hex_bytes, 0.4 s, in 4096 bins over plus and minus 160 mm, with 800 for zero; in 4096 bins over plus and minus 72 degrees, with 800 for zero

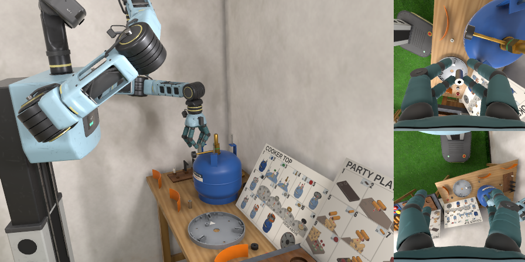R -180 128 1051, 0 100 0, -9 0 100, 112, tips 19 -66 131, 19 66 131, -19 66 131, -19 -66 131. L -26 472 1280, 0 100 0, 83 0 56, 26, tips 19 21 131, 19 -21 131, -19 -14 129, -19 14 129. Base. Camera 1466, -2 31 95, 100 5 0

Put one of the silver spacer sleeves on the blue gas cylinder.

8008008008008008000008008008008008008008008008008008008007D4A336A57FC7FF6EDC5A800800800800800800800800800800800800800800800
